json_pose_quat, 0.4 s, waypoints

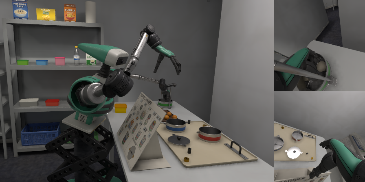R 495 -137 1169, 0 0 -100, 100 0 0, 96, tips 15 -12 123, 21 106 124, 4 106 125, -13 107 122, -28 104 102. L 478 683 789, 17 -3 -99, -16 -99 0, 27, tips 15 -17 125, 16 -75 126, 6 -44 73, -10 -40 65, -22 -41 57. Base. Camera 576 -1299 1312, -19 96 -21, 98 20 3
{"right": {"position": [0.495, -0.137, 1.169], "rotation": [0.000, 0.708, 0.707, 0.000], "gripper": 0.096, "thumb": [0.015, -0.012, 0.123], "index": [0.021, 0.106, 0.124], "middle": [0.004, 0.106, 0.125], "ring": [-0.013, 0.107, 0.122], "little": [-0.028, 0.104, 0.102]}, "left": {"position": [0.478, 0.683, 0.789], "rotation": [0.006, 0.993, -0.083, 0.086], "gripper": 0.027, "thumb": [0.015, -0.017, 0.125], "index": [0.016, -0.075, 0.126], "middle": [0.006, -0.044, 0.073], "ring": [-0.010, -0.040, 0.065], "little": [-0.022, -0.041, 0.057]}, "base": [0.000, 0.000, 0.000]}

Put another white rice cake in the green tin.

{"right": {"position": [0.495, -0.136, 1.169]}, "left": {"position": [0.475, 0.672, 0.936], "gripper": 0.029, "thumb": [0.015, -0.016, 0.125], "index": [0.015, -0.078, 0.126], "middle": [0.006, -0.044, 0.074], "ring": [-0.010, -0.040, 0.066], "little": [-0.021, -0.040, 0.059]}}
